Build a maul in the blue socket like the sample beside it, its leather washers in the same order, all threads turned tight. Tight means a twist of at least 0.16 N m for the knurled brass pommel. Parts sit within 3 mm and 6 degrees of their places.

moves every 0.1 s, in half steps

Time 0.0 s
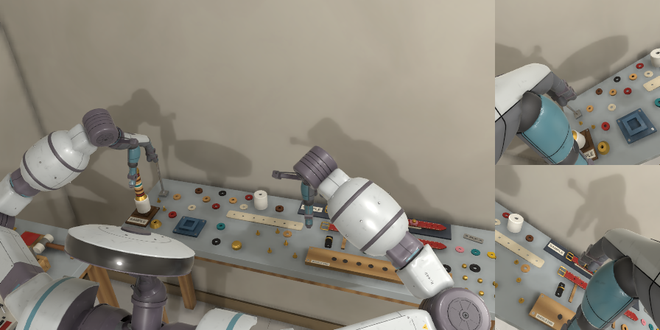C535 R529709503500600500528500596119t521486652i530630654m506630655e592705401 L395696547500600500470500404119t522514652i530370654m506370654e291698491

hold
R500496500 L500496500
R500488500e499500506 L500488500e509504506
R499476498e495494508 L499476498e512504511
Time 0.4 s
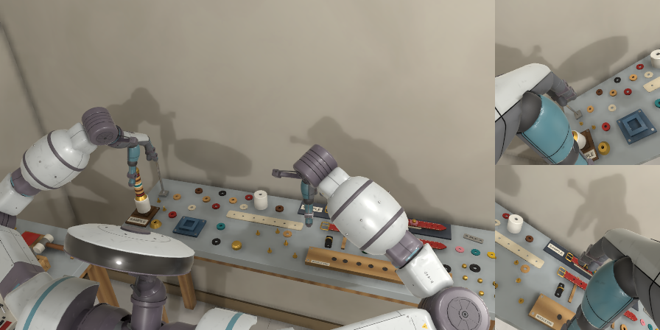C535 R529707503500600500528500596119t521486652i530630654m506630655e592705402 L395694547500600501471501404119t522514652i530370654m506370654e291699492

R499466498e496482505 L499466498e514492510
R500458500e494474506 L502458499e515484509
R500450500e494468509 L500448500e516478511
R500440500502500499500e492462510 L500440500e519472511
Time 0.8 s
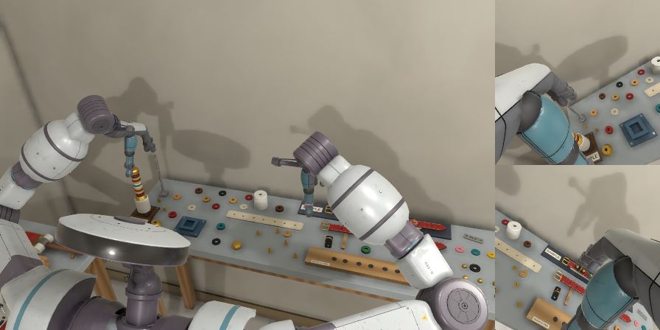C535 R529697503500600500528500596119t521486652i530630654m506630655e590700404 L394684547500600501471501404119t522514652i530370654m506370654e295696494

R500444500e494462506 L502446499501500502500e515470509
R500452500e495460503 L502454499e509468503
R500458500e496460500 L500456500e507466500
R500452500e496460500 L500452500500500500500e508466502
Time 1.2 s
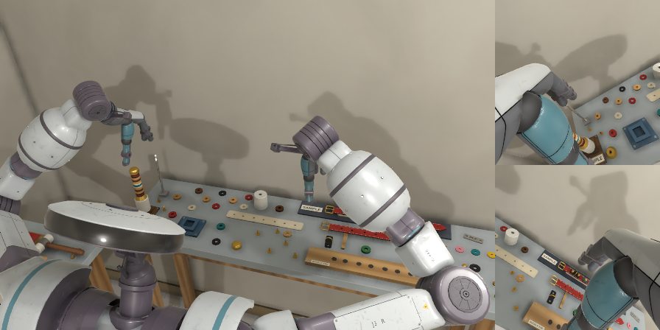C535 R529686503500600500528500596119t521486652i530630654m506630655e589691405 L394674547500600501471501404119t522514652i530370654m506370654e297689496

R500450500e496458500 L500450500e508466502
R500454500e497458499 L500454500e507464500
R500458500e496460498 L500458500e506466498
R499454498e496458498 L500454500e507464500
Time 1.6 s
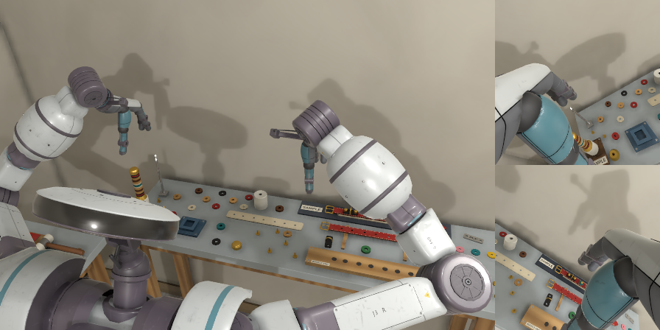C535 R529676503500600500528500596119t521486652i530630654m506630655e588682405 L394664547500600501470501404119t522514652i530370654m506370654e299681496

R499452498e496454498 L500450500e507462500
R500452500e496456498 L500454500e506464498
R500454500e495456496 L500454500502500499500e506464498
R500454500e497454495 L500454500e505462497
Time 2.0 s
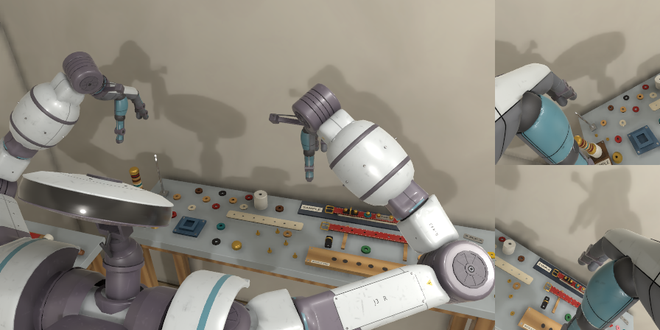C535 R529666503500600500528500596119t521486652i530630654m506630655e588673404 L394653547501600502471502404119t522514652i530370654m506370654e301673496

R500460500e497460495 L502460499e505466497
R500464500e496464493 L502466499e507468496
R500460500e495458492 L500460500e508464495
R500460500e495454489 L500460500e507464493
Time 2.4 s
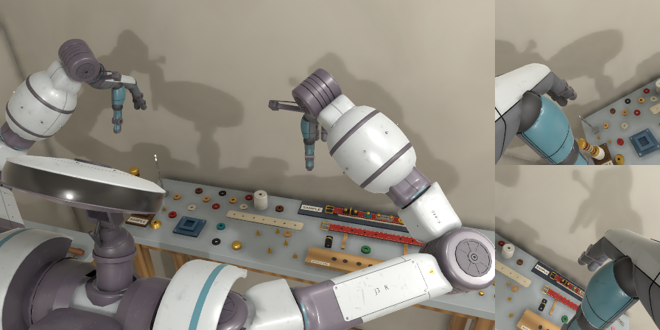C535 R529658503500600500528500596119t521486652i530630654m506630655e587664403 L395645547501600502470502404119t522514652i530370654m506370654e302666495

R500470500e494458487 L500470500498500501500e506468491
R501484502e496470486 L499484503e505480492
R502496503498500501500e497486492 L500496504e508496497
R502506503e498502501 L502508503498500501500e508510502
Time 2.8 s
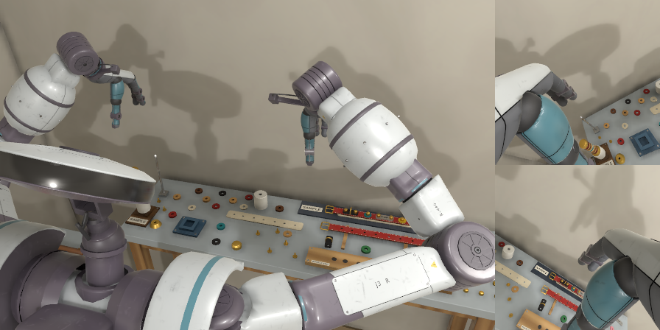C535 R529655503500600499528501596119t521486652i530630654m506630655e586657401 L394643547500600501470501404119t522514652i530370654m506370654e303662493

hold
hold
R499494498
hold
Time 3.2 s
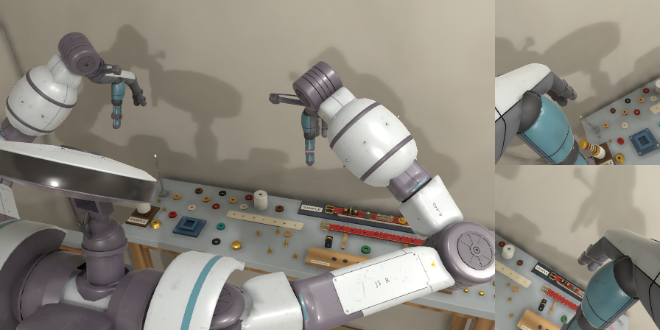C535 R529655503500600499528501596119t521486652i530630654m506630655e586658401 L395643547500600500470500404119t522514652i530370654m506370654e304663494

Lm500501500
Li498500500m500518500
Li495500500m500549485
Li493500499m502566457
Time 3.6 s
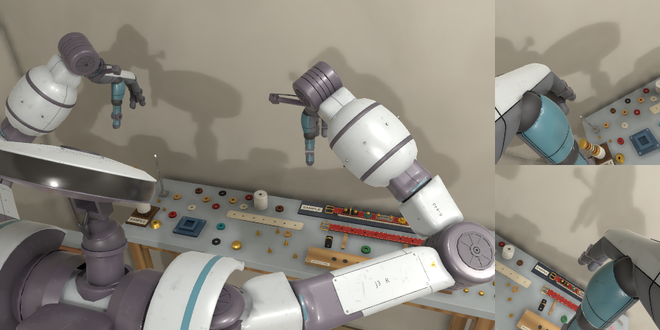C535 R529655503500600499528501596119t521486652i530630654m506630655e585658401 L395643547500600500470500404104t522514652i526371653m506407647e304662494

Li494500499m503553443
Lm503525456
hold
Lm500501494
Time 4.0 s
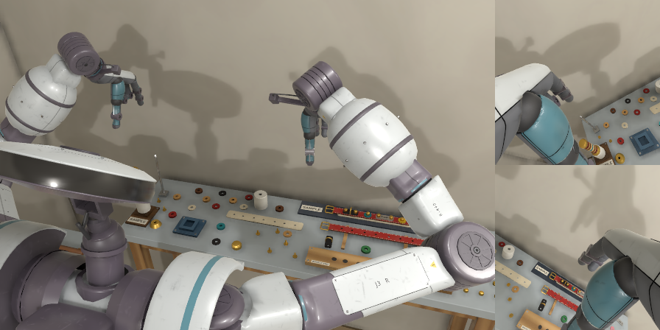C535 R529655503500600499528501596119t521486652i530630654m506630655e585658401 L395643547500600500471500404085t522514652i522371653m509446594e304662494

hold
hold
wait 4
L500498500t500497501i500510502e496492498
Lt500494501i500513502e492486495
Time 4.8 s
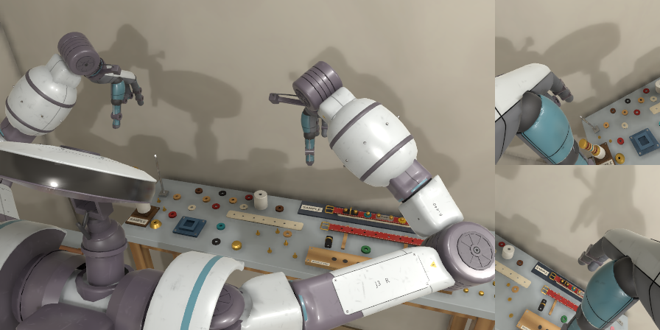C535 R529655503500600499528501596119t521486652i530630654m506630655e585658401 L395643547500600500470500404083t522513652i522373653m508445593e304662494

Lt500491501i500514501
L500500500t500490500i500512500
Lt500490500i500511500
Lt500490500i500511500
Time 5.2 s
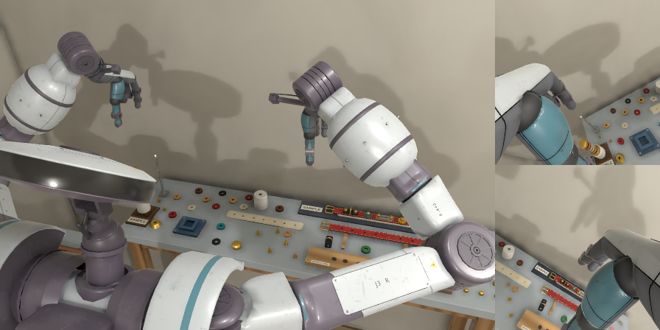C535 R529655503500600499528501596119t521486652i530630654m506630655e585658401 L395643547500600500471500404062t522501653i522391654m508445593e303661493

Lt500489500i500511500
Lt500489500i500511500
Lt500489500i500510500
Lt499489500i500510500
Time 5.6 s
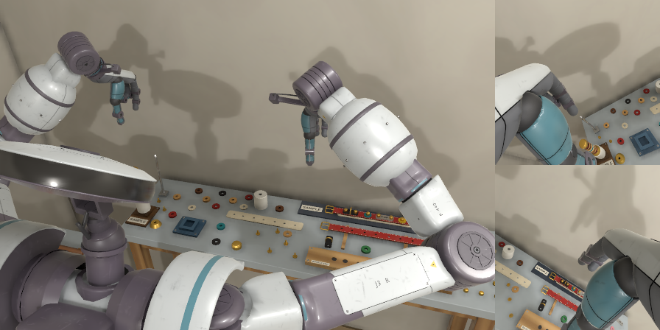C535 R529655503500600499528501596119t521486652i530630654m506630655e586658401 L395642547500600500471500404042t522488653i522405654m508445593e303661493

Lt500489500i501511500
L501504502498502501500t500490500i500504500
L507512507497508502500t500490500i500504500e497496499
L511524514491514504500t500490500i500503500e497492499
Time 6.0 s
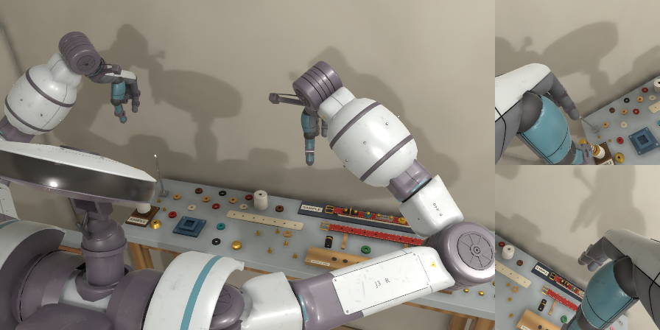C535 R529655503500600499528501596119t521486652i530630654m506630655e585658401 L395644548499600499468499405025t521475653i522413654m509446593e303660493

L516534521486518504500t501497499i501507499m500500499e501490502
L519544526483524504500t500501500i500499500e501488502
L522556531481528503500t500499500i500499500e501488502
L521562536479532501500t500497500i500502500e501484502
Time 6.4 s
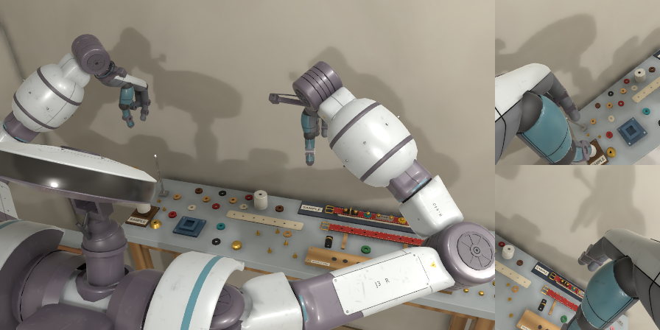C535 R529655503500600499528501596119t521486652i530630654m506630655e586658401 L399653552494599488453487413021t522472653i523415654m509445592e304658494

L518568543479532497500t501485497i502515497m500500497e500482500
L510576548478532492500t500499500i500500501m500500501e496482498
L503578553481530489500t499502501i499495501e496482498
L493578559483526485500t499505502m500500502e496482498
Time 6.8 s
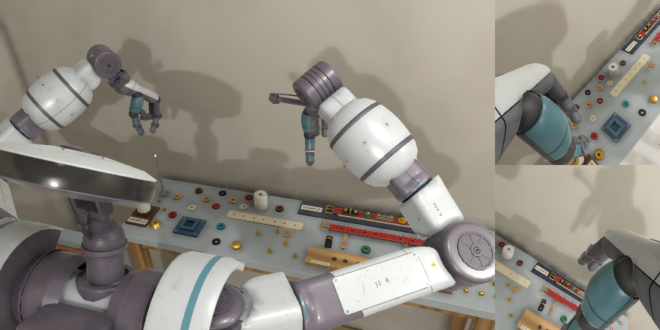C535 R529655503500600499528501596119t521486652i530630654m506630655e586658401 L402668562493596474433476429014t522466653i523419655m509446593e304654494

L485576565486520483500e495480496
L474572571493514481500e495480496
L463568576497510481500e495482496
L453562578501504480500e495482496
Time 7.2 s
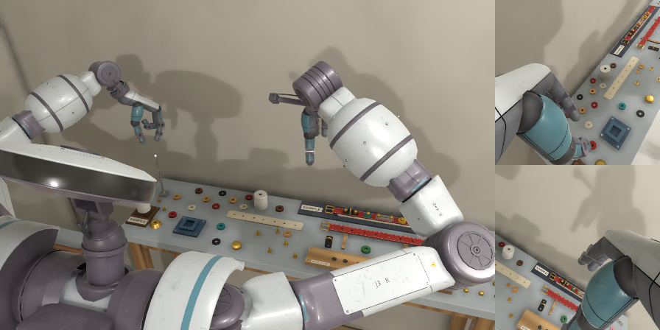C535 R529655503500600499528501596119t521486652i530630654m506630655e585658401 L397683576502595467422481440017t521468654i523416655m509446593e304649494

L444556576505500482500e495484496
L439544575510496486500e494482494
L436542570512494490500e492488495
L439530563513494491500e492490495
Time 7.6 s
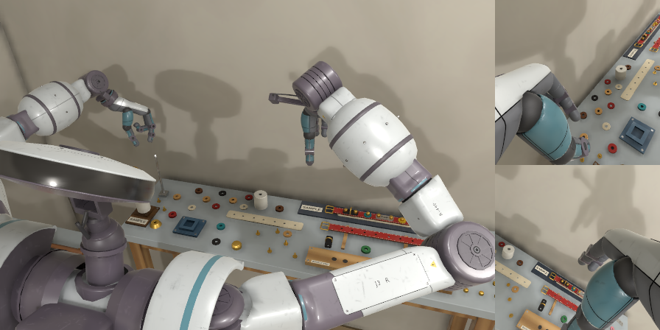C535 R529655503500600499528501596119t521486652i530630654m506630655e585658401 L385693592512595472422492438017t521468654i523416655m509446593e304646494

L444526553512494492500e494488494
L455512541511494495500e494488494
L467510526508494497500e495490496
L482510512e496500498
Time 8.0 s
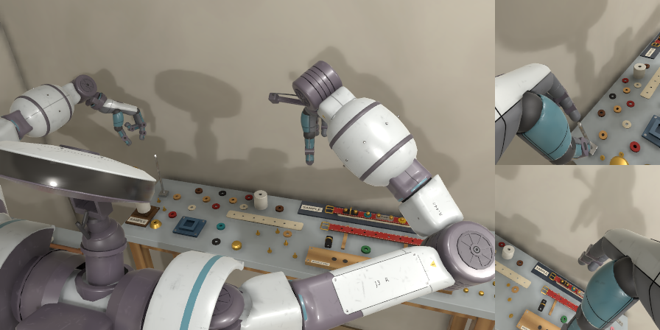C535 R529655503500600499528501596119t521486652i530630654m506630655e585658401 L376697601517596479424499435017t521468654i523416655m509446593e303644493

hold
L500500500501500502500
R500500500 L500500500
hold
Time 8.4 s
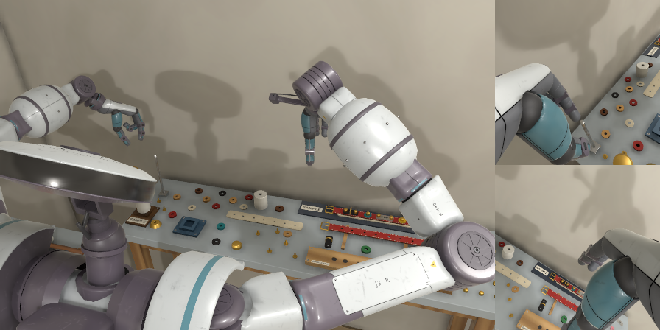C535 R529655503500600499528501596119t521486652i530630654m506630655e585658401 L375697602517597480424500435017t521468654i523416655m509446593e303644493

L499506503
L503518512
L504536524
L507556536
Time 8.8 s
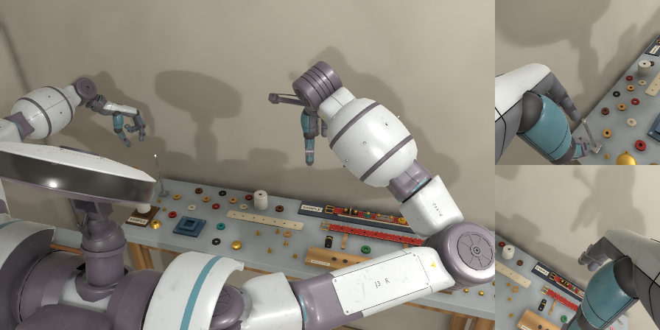C535 R529655503500600499528501596119t521486652i530630654m506630655e585658401 L375701604517597480424500435017t521468654i523416655m509446593e305646495

L508572545
L507580552e564538537
L507582555e577542538
L508582557e591548539
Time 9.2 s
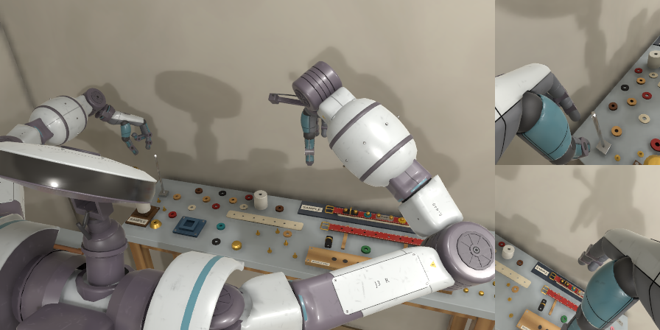C535 R529655503500600499528501596119t521486652i530630654m506630655e585658401 L376717614517596480424500435017t521468654i523416655m509446593e319655503

L511582550
L516578535
L518566517
L518548498
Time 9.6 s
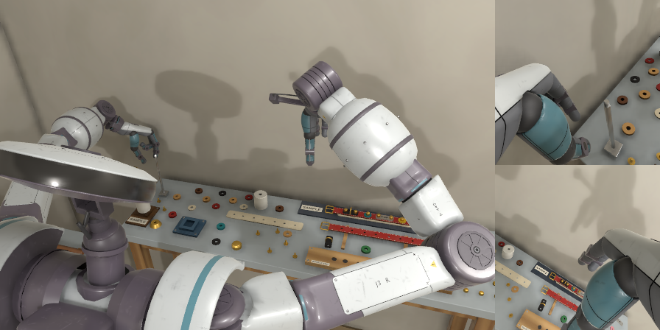C535 R529655504500600499528501596119t521486652i530630654m506630655e585658401 L379733622517596480424500435017t521468654i523416655m509446593e336666509

L514532489
L506512491
L502504496
hold
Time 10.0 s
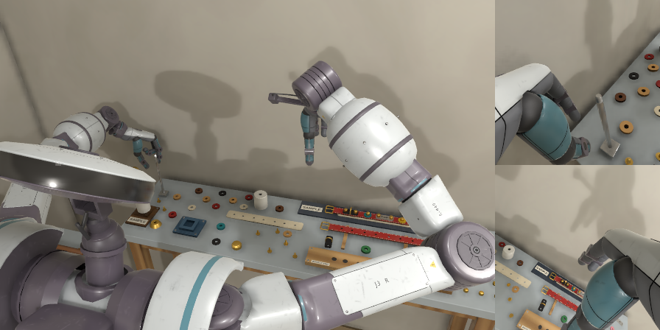C535 R529655503500600499528500596119t521486652i530630654m506630655e585658401 L381737620517597480424500434017t521468654i523416655m509446593e334667508

hold
hold
L512504485
L523508469e454488487
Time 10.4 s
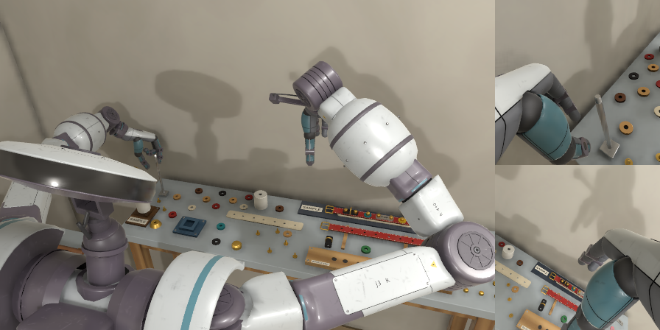C535 R529655503500600499528501596119t521486652i530630654m506630655e586658401 L382738620517597480424500434017t521468654i523416655m509446593e333667507

L526512462500502500500e451488484
L523508466e461492487
L520508475e475496490
L511502488
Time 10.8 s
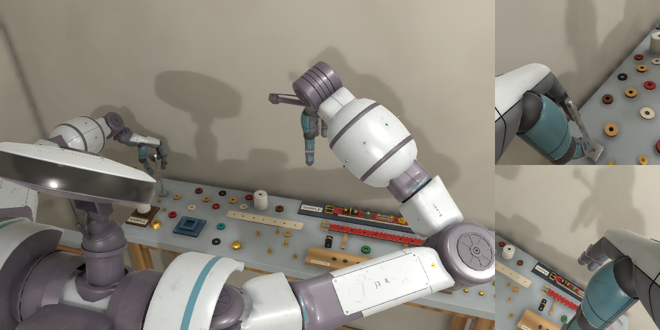C535 R529655503500600499528501596119t521486652i530630654m506630655e586658401 L387740613516597480424500435017t521468654i523416655m509446593e324665504

hold
L501502497
hold
hold
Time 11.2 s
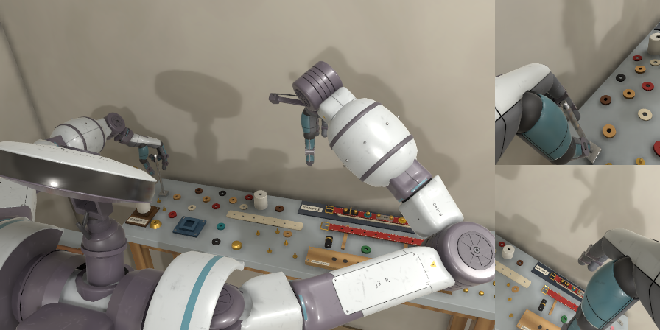C535 R529655503500600499528501596119t521486652i530630654m506630655e586658401 L388740612517597480424500435017t521468654i523416655m509446593e324665504

Lt500496500i500501500
Lt500493500i501505500
hold
Lt500494500i500505500
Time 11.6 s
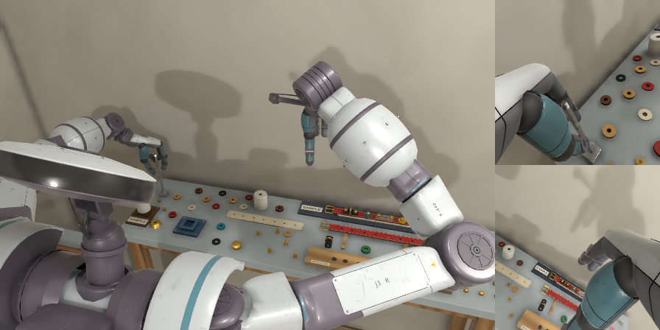C535 R529655503500600499528501596119t521486652i530630654m506630655e586658401 L388740612517597480424500435009t521462654i523419655m509446593e324665504

Lt500495500i500505500
Lt500495500i500505500
Lt500495500i501505500
Lt500495500i501505500
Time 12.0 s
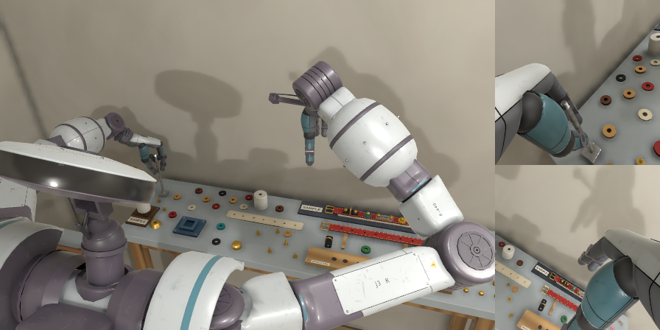C535 R529655503500600499528501596119t521486652i530630654m506630655e586658401 L388740612517597480424500435001t522457654i524425655m509446593e324665504

Lt500495499i501505500
Lt500499499i501505500
Lt500496499i500503499
Lt501491497i501507497m500500497
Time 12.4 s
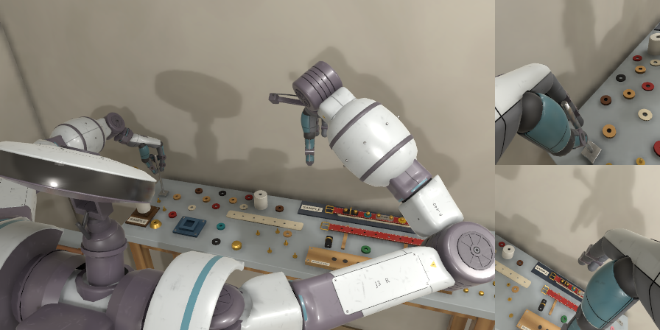C535 R529655503500600499528501596119t521486652i530630654m506630655e586658401 L388740612517597480424500435000t521455653i525428655m509446593e324665504

Lt501486496i501510496m500501496
Lm500501496
Lt501490497i501509497m500500496
Lt501494498i501505498m500500496
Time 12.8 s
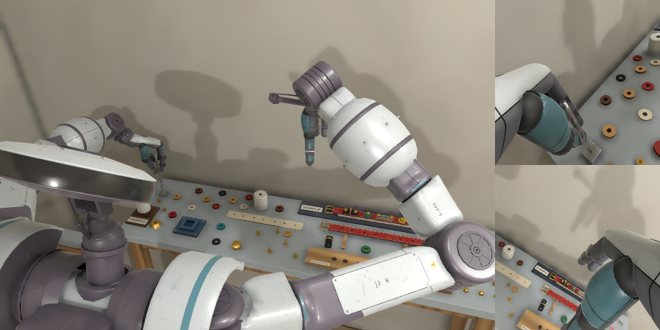C535 R529655503500600499528501596119t521486652i530630654m506630655e585658401 L388740612517597480424500435000t521453653i524428655m509446588e324665504

L501496502t502495499i501504499m500500496
L501494502m500500496
L500492500m500500496
L500490500m500499497
